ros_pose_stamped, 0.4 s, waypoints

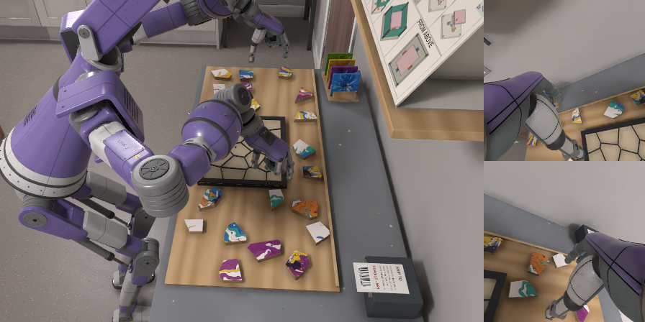R 488 -295 162, 0 0 -100, 80 -60 0, 55, tips 15 -1 125, 16 94 126, 6 44 74, -10 40 66. L 546 5 312, 1 0 -100, -100 -4 -1, 57, tips 15 3 125, 15 -94 125, 6 -43 74, -10 -40 66. Base. Camera 247 -1088 986, 14 71 -69, 98 -20 0
right_pose: {position: {x: 0.4885, y: -0.2951, z: 0.1622}, orientation: {x: -0.894, y: -0.449, z: 0.000, w: 0.001}}
right_gripper: {position: 0.0551}
right_thumb: {thumb_x: 0.0153, thumb_y: -0.0014, thumb_z: 0.1247}
right_index: {index_x: 0.0156, index_y: 0.0935, index_z: 0.1257}
right_middle: {middle_x: 0.0063, middle_y: 0.0439, middle_z: 0.0742}
right_ring: {ring_x: -0.0098, ring_y: 0.0404, ring_z: 0.0659}
left_pose: {position: {x: 0.5465, y: 0.0049, z: 0.3118}, orientation: {x: -0.721, y: 0.693, z: -0.002, w: 0.003}}
left_gripper: {position: 0.0567}
left_thumb: {thumb_x: 0.0154, thumb_y: 0.0027, thumb_z: 0.1247}
left_index: {index_x: 0.0152, index_y: -0.0945, index_z: 0.1253}
left_middle: {middle_x: 0.0063, middle_y: -0.0435, middle_z: 0.0744}
left_ring: {ring_x: -0.0099, ring_y: -0.0403, ring_z: 0.0659}
base: {forward: 0.0000, left: 0.0000, turn_left: 0.000}

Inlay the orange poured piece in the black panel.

right_pose: {position: {x: 0.5144, y: -0.3020, z: 0.1364}, orientation: {x: -0.767, y: -0.642, z: -0.001, w: -0.002}}
right_gripper: {position: 0.0518}
right_thumb: {thumb_x: 0.0153, thumb_y: 0.0003, thumb_z: 0.1242}
right_index: {index_x: 0.0155, index_y: 0.0935, index_z: 0.1253}
right_middle: {middle_x: 0.0063, middle_y: 0.0439, middle_z: 0.0741}
right_ring: {ring_x: -0.0097, ring_y: 0.0403, ring_z: 0.0663}
left_pose: {position: {x: 0.5258, y: 0.1074, z: 0.2467}, orientation: {x: -0.753, y: 0.658, z: -0.002, w: 0.000}}
left_gripper: {position: 0.0525}
left_thumb: {thumb_x: 0.0153, thumb_y: 0.0009, thumb_z: 0.1245}
left_index: {index_x: 0.0142, index_y: -0.0934, index_z: 0.1255}
left_middle: {middle_x: 0.0061, middle_y: -0.0438, middle_z: 0.0739}
left_ring: {ring_x: -0.0099, ring_y: -0.0403, ring_z: 0.0669}
base: {forward: 0.0000, left: 0.0001, turn_left: 0.000}
